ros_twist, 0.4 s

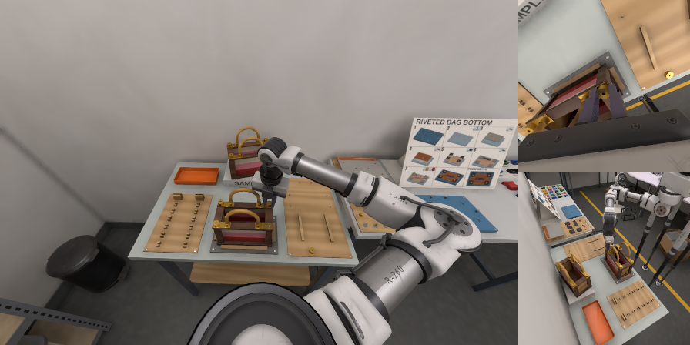R 637 -20 144, 0 0 -100, -29 -96 0, 18. Base. Camera 252 3 666, 72 3 -70, 4 -100 0

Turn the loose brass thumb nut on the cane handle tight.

twist: {linear: {x: 0.000, y: 0.000, z: 0.000}, angular: {x: 0.01, y: 0.00, z: -2.10}}
gripper: {position: 0.010}
cmd_vel: {linear: {x: 0.000, y: 0.000}, angular: {z: 0.000}}
